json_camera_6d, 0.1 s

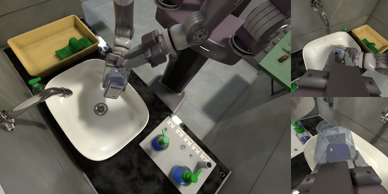R -127 -41 561, -20 98 5, -90 -16 -40, 67. L -59 -118 455, -88 29 38, -9 -88 46, 28. Base. Camera 1476, 13 -41 -90
{"right": {"position": [-0.127, -0.041, 0.561], "rotation": [0.388, 0.126, -0.913, -0.900, -0.161, -0.404], "gripper": 0.067}, "left": {"position": [-0.059, -0.118, 0.455], "rotation": [-0.470, -0.372, -0.800, -0.091, -0.882, 0.463], "gripper": 0.028}, "base": [0.000, 0.000, 0.000]}

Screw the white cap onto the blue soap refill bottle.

{"right": {"position": [-0.127, -0.042, 0.561], "rotation": [0.388, 0.125, -0.913, -0.900, -0.162, -0.405], "gripper": 0.061}, "left": {"position": [-0.063, -0.120, 0.452], "rotation": [-0.459, -0.378, -0.804, -0.086, -0.882, 0.463], "gripper": 0.018}, "base": [0.000, 0.000, 0.000]}
